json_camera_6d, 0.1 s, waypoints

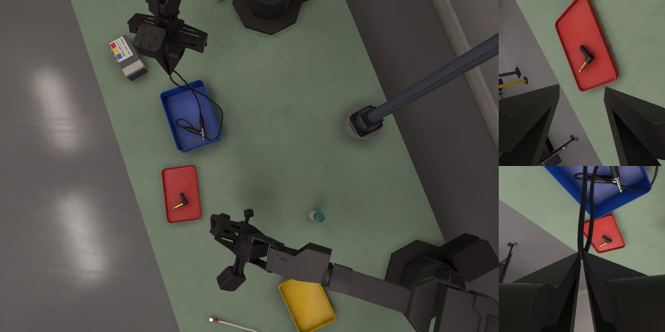R -176 -211 702, -18 60 78, 96 27 2, 2. L -75 133 768, -62 -22 75, 65 38 65, 32. Camera 932, -1 -9 -100
{"right": {"position": [-0.176, -0.211, 0.702], "rotation": [0.196, -0.752, 0.629, 0.963, 0.268, 0.020], "gripper": 0.002}, "left": {"position": [-0.075, 0.133, 0.768], "rotation": [0.429, -0.899, 0.091, 0.654, 0.379, 0.655], "gripper": 0.032}}

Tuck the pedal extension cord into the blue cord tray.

{"right": {"position": [-0.188, -0.168, 0.725], "rotation": [0.203, -0.756, 0.622, 0.963, 0.271, 0.016], "gripper": 0.000}, "left": {"position": [-0.076, 0.133, 0.769], "rotation": [0.428, -0.899, 0.092, 0.651, 0.377, 0.659], "gripper": 0.032}}
